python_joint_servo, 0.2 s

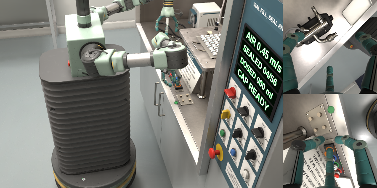R joints 106 28 -109 125 -134 106 116, 450 -147 78, 28 -22 -94, -55 76 -34, 27, tips 0 -22 147, 19 10 147, -19 11 147. L joints 83 47 -62 82 -137 137 -121, 533 295 146, -7 -23 -97, -28 -93 24, 121, tips 0 68 147, 59 -34 147, -59 -34 147. Torso joints 252. Base. Camera -28 -1459 1093, 18 76 -62, 98 -22 1
right.servo_j([1.847, 0.495, -1.897, 2.180, -2.334, 1.844, 2.020])
right.gripper.move(0.027)
right.move_thumb(0.000, -0.022, 0.147)
right.move_index(0.019, 0.010, 0.147)
right.move_middle(-0.019, 0.011, 0.147)
left.servo_j([1.448, 0.814, -1.077, 1.437, -2.385, 2.395, -2.116])
left.gripper.move(0.121)
left.move_thumb(0.000, 0.068, 0.147)
left.move_index(0.059, -0.034, 0.147)
left.move_middle(-0.059, -0.034, 0.147)
torso.move(0.252)
base.move(0.000, 0.000, 0.000)

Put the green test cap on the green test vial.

right.servo_j([1.804, 0.678, -1.825, 2.121, -2.189, 1.785, 1.864])
right.move_middle(-0.018, 0.011, 0.146)
left.servo_j([1.446, 0.814, -1.077, 1.437, -2.386, 2.393, -2.116])
left.move_thumb(0.000, 0.069, 0.146)
left.move_index(0.059, -0.033, 0.147)
left.move_middle(-0.059, -0.035, 0.147)
